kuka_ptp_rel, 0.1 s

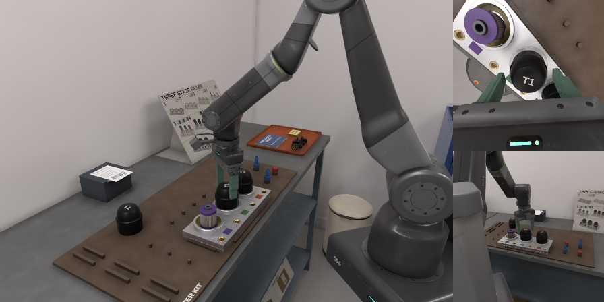R joints 39 36 96 0 48 135, 372 -332 99, 0 0 -100, 11 -99 0, 80. Torso joints 493. Base. Camera 615 436 543, -28 -88 -38, -95 30 0

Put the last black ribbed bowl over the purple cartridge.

PTP_REL {A1 -0.31, A2 -1.43, A3 -1.48, A4 0.31, A5 2.65, A6 -5.71}
GRIP(86.5)
